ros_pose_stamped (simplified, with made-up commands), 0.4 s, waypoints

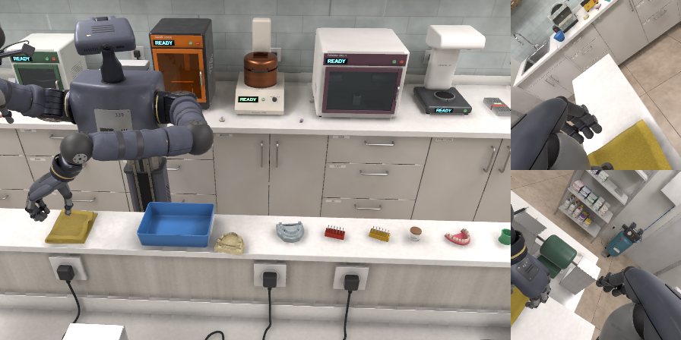R 511 -123 535, 0 0 -100, 100 0 0, 96, tips 15 -12 123, 21 106 124, 4 106 125, -13 107 122, -28 104 102. L 552 -16 324, 0 0 -100, -7 100 0, 40, tips 15 -19 124, 21 -74 125, 4 -75 126, -13 -74 122, -27 -77 109. Camera 1392 542 1026, -83 -4 -55, -5 100 0
right_pose: {position: {x: 0.5111, y: -0.1228, z: 0.5352}, orientation: {x: -0.707, y: -0.707, z: 0.000, w: 0.000}}
right_gripper: {position: 0.0960}
right_thumb: {thumb_x: 0.0149, thumb_y: -0.0120, thumb_z: 0.1231}
right_index: {index_x: 0.0211, index_y: 0.1056, index_z: 0.1242}
right_middle: {middle_x: 0.0039, middle_y: 0.1063, middle_z: 0.1253}
right_ring: {ring_x: -0.0126, ring_y: 0.1067, ring_z: 0.1216}
right_little: {little_x: -0.0282, little_y: 0.1043, little_z: 0.1022}
left_pose: {position: {x: 0.5523, y: -0.0156, z: 0.3237}, orientation: {x: 0.035, y: -0.999, z: -0.002, w: 0.000}}
left_gripper: {position: 0.0404}
left_thumb: {thumb_x: 0.0149, thumb_y: -0.0191, thumb_z: 0.1243}
left_index: {index_x: 0.0208, index_y: -0.0742, index_z: 0.1253}
left_middle: {middle_x: 0.0039, middle_y: -0.0747, middle_z: 0.1256}
left_ring: {ring_x: -0.0127, ring_y: -0.0744, ring_z: 0.1216}
left_little: {little_x: -0.0272, little_y: -0.0765, little_z: 0.1089}

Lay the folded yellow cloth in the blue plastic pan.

right_pose: {position: {x: 0.5113, y: -0.1235, z: 0.5350}, orientation: {x: -0.707, y: -0.707, z: 0.000, w: 0.000}}
left_pose: {position: {x: 0.5391, y: -0.0256, z: 0.2791}, orientation: {x: 0.046, y: -0.999, z: -0.025, w: 0.001}}
left_gripper: {position: 0.0403}
left_thumb: {thumb_x: 0.0152, thumb_y: -0.0186, thumb_z: 0.1243}
left_index: {index_x: 0.0208, index_y: -0.0745, index_z: 0.1253}
left_middle: {middle_x: 0.0039, middle_y: -0.0746, middle_z: 0.1256}
left_ring: {ring_x: -0.0126, ring_y: -0.0742, ring_z: 0.1217}
left_little: {little_x: -0.0271, little_y: -0.0766, little_z: 0.1089}
